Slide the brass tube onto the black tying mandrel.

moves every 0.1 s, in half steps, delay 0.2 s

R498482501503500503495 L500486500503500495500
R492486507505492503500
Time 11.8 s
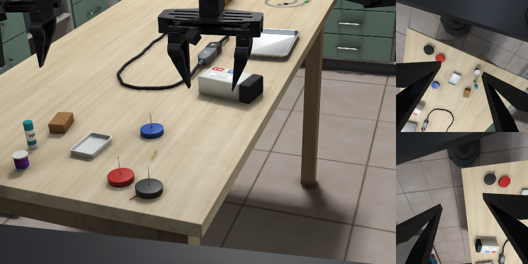C529 R499593452501600498402502522066 L424584463498600499403499523066

R483494514507480502496
R470506530511458501500 L500486500
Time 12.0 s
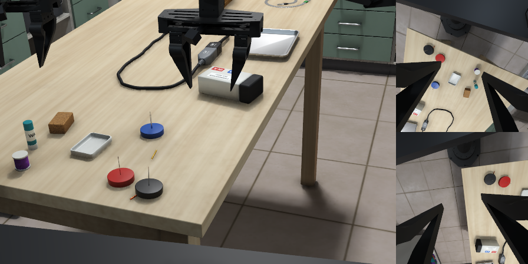C529 R499593452501600498402502522061 L424584463498600499403499523066

R455516543514432498495
R448524554515408495500
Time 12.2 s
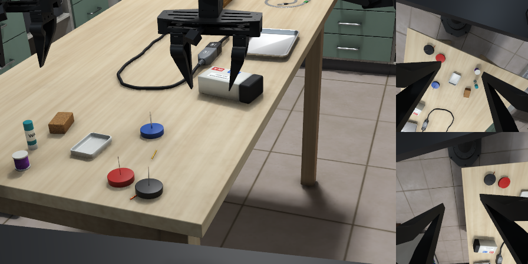C529 R498595454502600500400502509052 L424584463499600499403499523066

R446530561519390492495
R446532563517382488500
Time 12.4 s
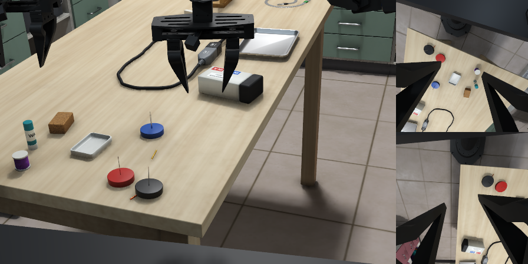C529 R494598458504600504402504482047 L424584463499600499403499523066

R448532562519380486495
R449534558518378484500
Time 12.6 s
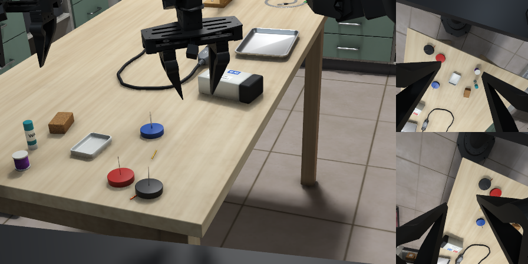C529 R490602463505599509413509451042 L424584463499600499403499523066

R450534555517378480496
R450534555516380478500
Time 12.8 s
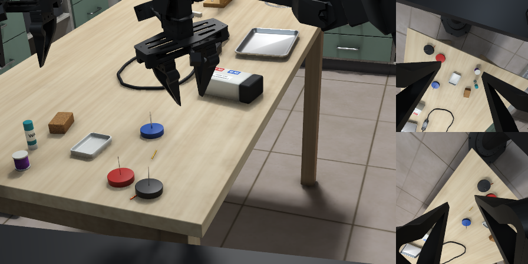C529 R488605466506599513429513430042 L424584463499600499403499523066

R450534555515380474500
R449536553515380472500
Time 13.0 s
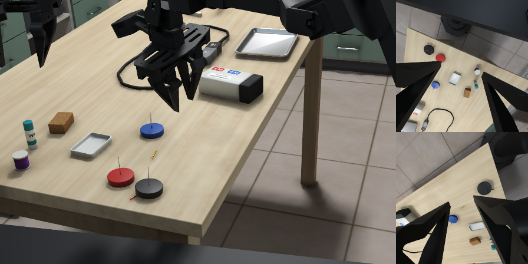C529 R485610470508598518458519411038 L424584463499600499403499523066

R449536553514382471500
R451536553513382469500
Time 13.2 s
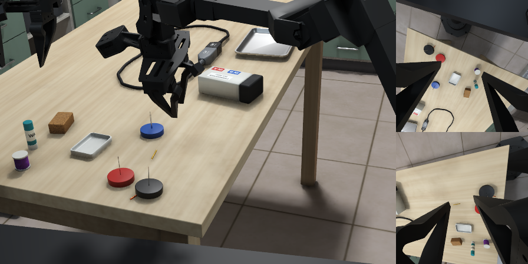C529 R481615475509597524501524403038 L424584463499600499403499523066

R451538553513384467500
R451542553513384462500
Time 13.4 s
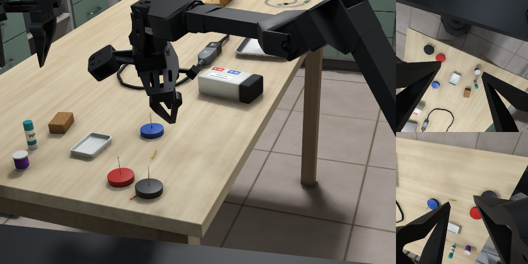C529 R478619478509596528527524407038 L424584463499600499403499523066

R449546553513384460500
R448548549513390460500
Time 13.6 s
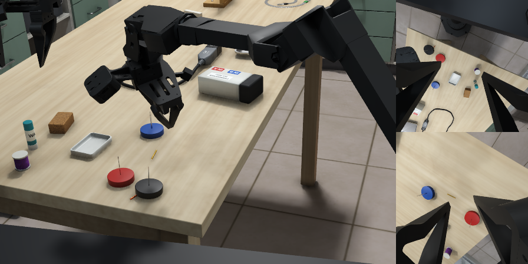C529 R476624482510594532558521421038 L424584463499600499403499523066

R450550547512398463500
R458542540512420471500
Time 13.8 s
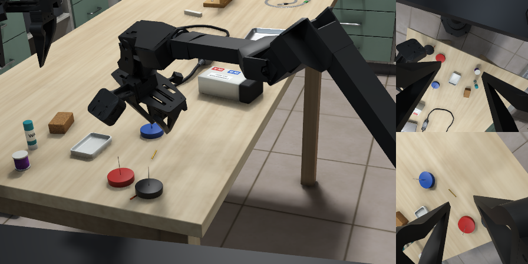C529 R472630485510592537582513444038 L424584463499600499403499523066

R466530533509446482500
R475514527508472491500
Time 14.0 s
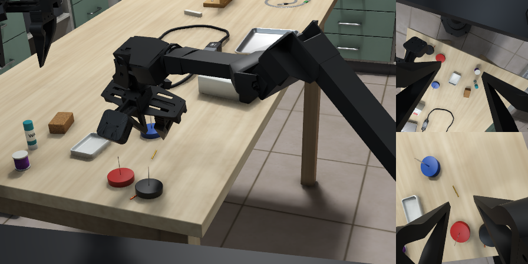C529 R470635488509591541594505467038 L424584463499600499403499523066

R483500520
hold
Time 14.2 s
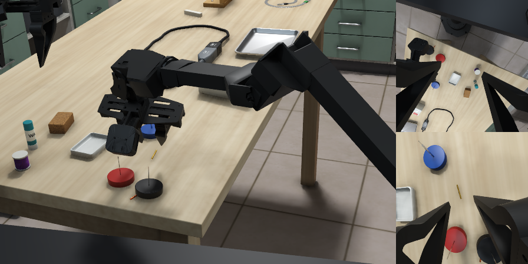C529 R468639490509590542597501477038 L424584463499600499403499523066

R491480511
hold
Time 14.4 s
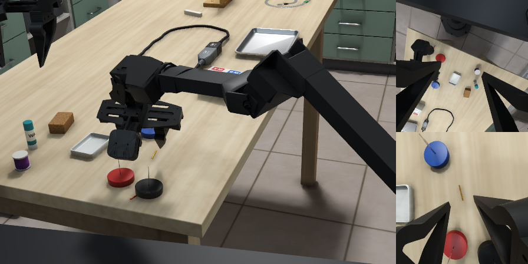C529 R468641491509590542598500478038 L424584463499600499403499523066

hold
hold
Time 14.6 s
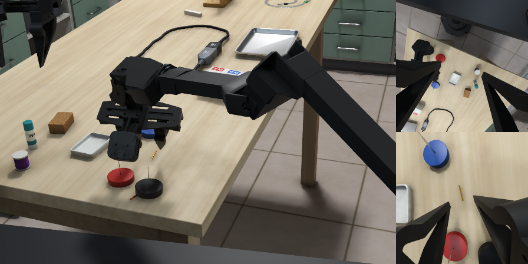C529 R468641491509590543598500479038 L424584463499600499403499523066

R498482515507500502490
R501490523509502501480
R503502530510502499500
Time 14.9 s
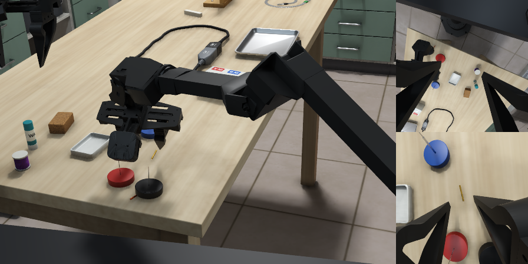C529 R468641491509590543598500479038 L424584463499600499403499523066

R504508534510502499496
R505514530508502500500
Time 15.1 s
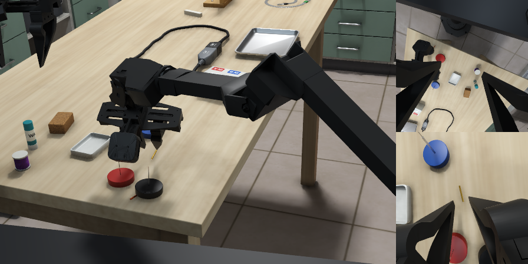C529 R468642492510590543598499479018 L424584463499600499403499523066

R505514522506502500500
R501506516
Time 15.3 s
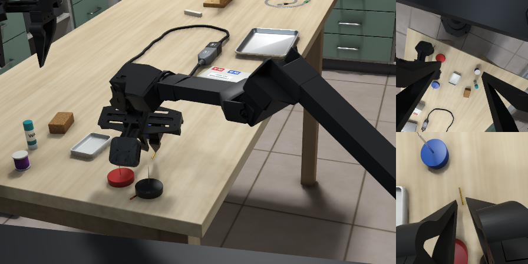C529 R469646494512589545598497479014 L424584463499600499403499523066

R500498513
R500498513503502503500
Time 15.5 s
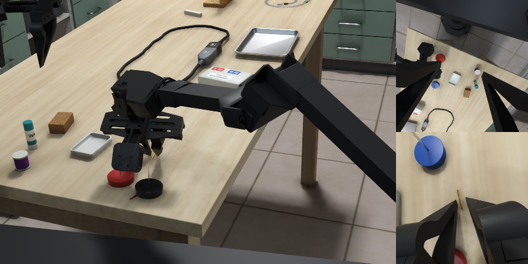C529 R469647494513588545598497479015 L424584463499600499403499523066

hold
hold
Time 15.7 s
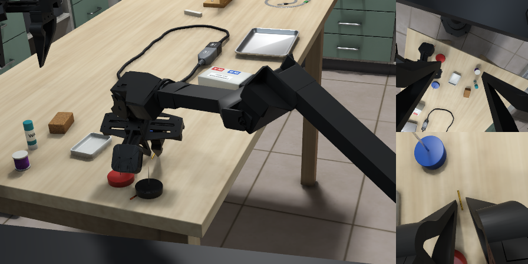C529 R469647494513588546598497479015 L424584463499600499403499523066

hold
hold
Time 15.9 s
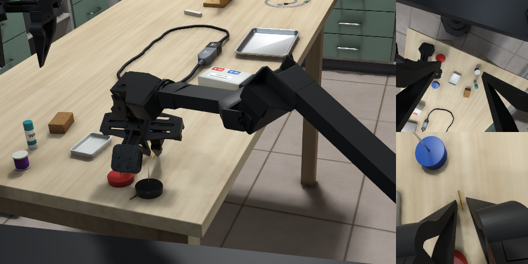C529 R468647494512588546598497479015 L424584463499600499403499523066

R503498510501502504485
hold
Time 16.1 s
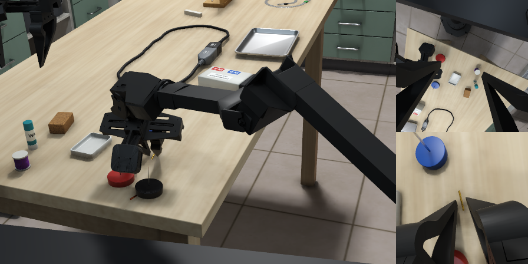C529 R468647494512588546598497479015 L424584463499600499403499523066

hold
hold
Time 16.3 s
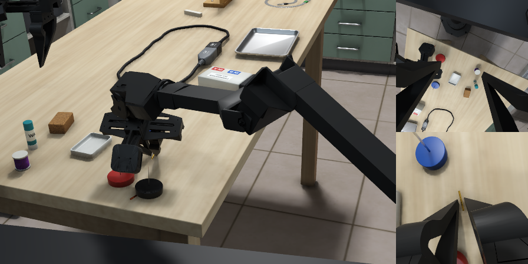C529 R468647495512588546598498479002 L424584463499600499403499523066

R504498507501502502500
hold
hold
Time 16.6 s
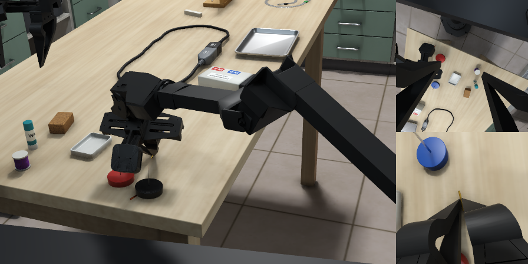C529 R468647495512588546598498479002 L424584463499600499403499523066

R500466513504502505500
R496434514507500508500
R495412512502502512500
R497392503493504519500
R499364484473512534500
R499346463455520550500
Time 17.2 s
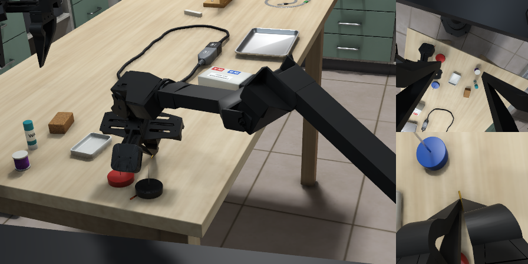C529 R468646494511589544598498478002 L424584463499600499403499523066

R499348442436530564500
R499358429426536573500
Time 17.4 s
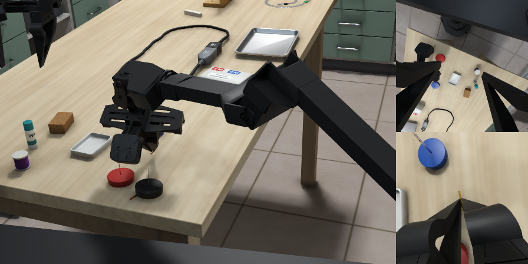C529 R468639490505595531596504473002 L424584463498600499403499523066

R493374425424544578500
R489390424426552579500
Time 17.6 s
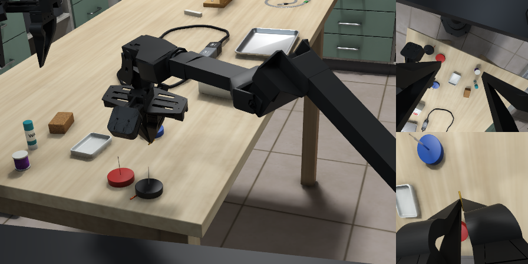C529 R469634486495599516593511466002 L424584463498600499403499523066

R484406429431560580500
R483416438435566581500
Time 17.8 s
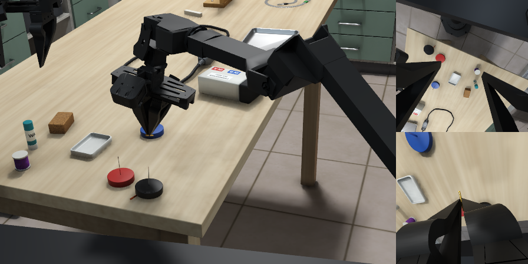C529 R469628480476597496585519451002 L424584463498600499403499523066

R487426450439572580500
R493436464442578577500
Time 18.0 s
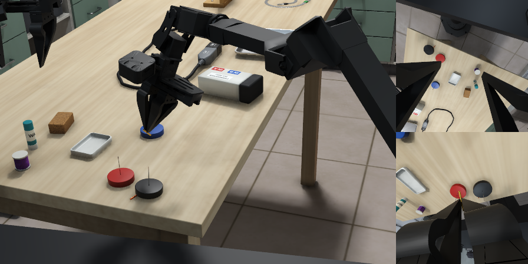C529 R468624474456588482572522434002 L424584463498600499403499523066

R502450479448582568500
R507464489454580562500
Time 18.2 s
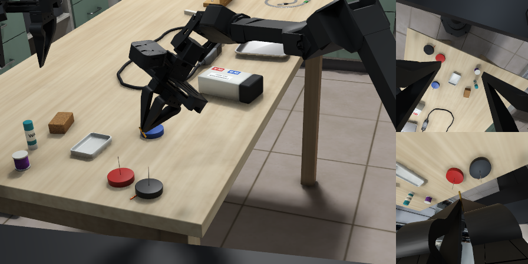C529 R467622469436574478553521418002 L424584463498600499403499523066

R511474496463568551500
R511484501474552537500
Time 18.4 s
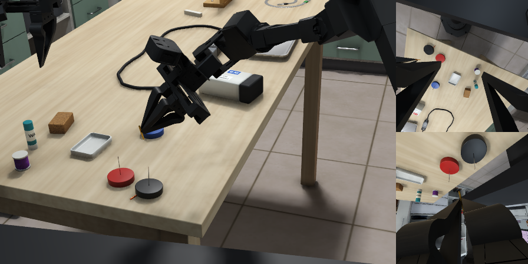C529 R467621467421558483530514406002 L424584463498600499403499523066

R506494498484534524500
R499502496493518513500
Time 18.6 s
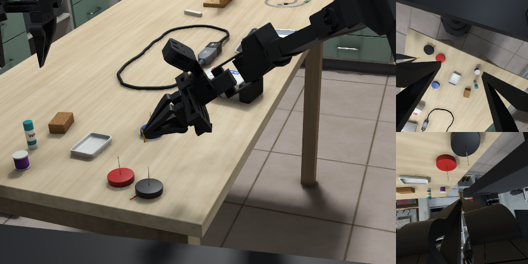C529 R468623465411545494508504400002 L424584463498600499403499523066

R494496495498506507500
R492488496501502504500
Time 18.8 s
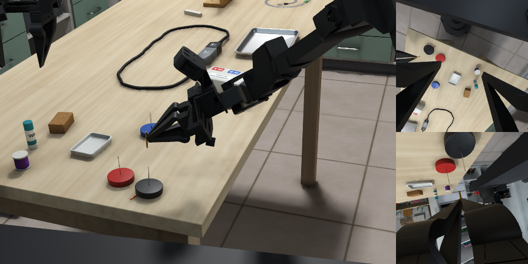C529 R469625465409542498502500400002 L424584463498600499403499523066

hold
R493488498
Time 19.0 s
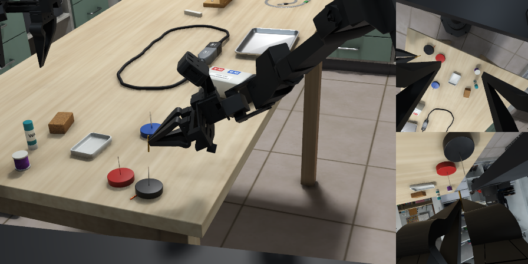C529 R469625465409541499500499400002 L424584463498600499403499523066

hold
hold
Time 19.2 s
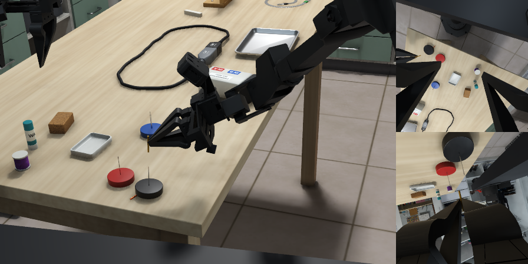C529 R469625465409541499500499400002 L424584463498600499403499523066

R494492494501498502500
R493498490
R493502485499498503500
R491502486
